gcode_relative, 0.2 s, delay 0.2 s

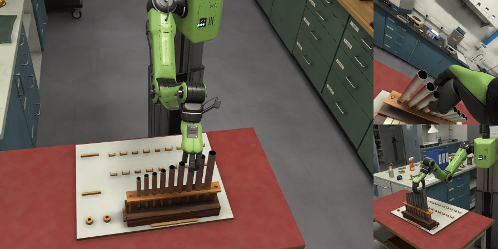R 653 -307 1181, -1 -3 -100, 92 -40 0, 29, tips 15 25 124, 24 69 126, 6 68 125, -10 40 66. Base. Camera 1409 -763 2167, -64 36 -68, 43 90 6

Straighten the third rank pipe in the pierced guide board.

G91 G1 X0.0 Y-0.2 Z-0.5 A0.0 B0.0 C0.0 S16.4
M100 (thumb) 0.0 1.7 0.0
M100 (index) 0.1 -2.8 0.1
M100 (middle) 0.0 -2.4 0.1
